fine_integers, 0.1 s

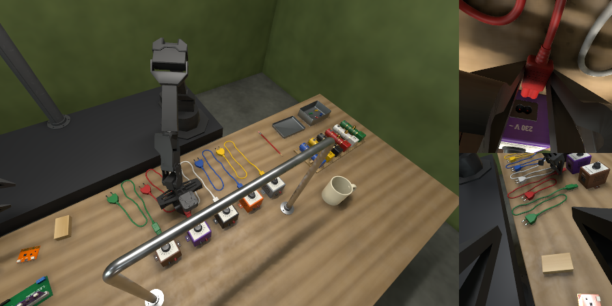R 246 -118 216, 20 88 -43, 98 -18 8, 66. L 441 276 15, 37 0 -93, 1 100 0, 19. Camera 763 170 782, -47 40 -79, 56 82 8
24606,-11767,21590,-16715,-14677,-11439,6600,44099,27641,1507,153,27577,31,1894

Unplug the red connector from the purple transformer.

24606,-11764,21593,-16725,-14677,-11412,6600,44132,27667,1520,165,27560,52,3295
